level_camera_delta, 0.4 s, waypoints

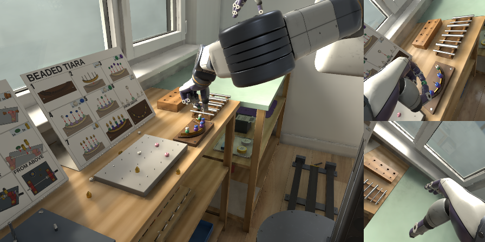R 280 119 1259, 0 100 0, -89 0 45, 96, tips 15 -12 123, 21 106 124, 4 106 125, -13 107 122, -28 104 102. L 55 372 844, 9 99 5, 48 0 -88, 2, tips 18 -34 106, 18 -57 107, 6 -45 62, -10 -43 56, -22 -42 51. Base. Camera 475, 0 44 90, 100 1 0

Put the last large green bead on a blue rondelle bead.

R500500500 L509519513500500500498t500496498i501504498m500500500r500500500l501501501 B500500500
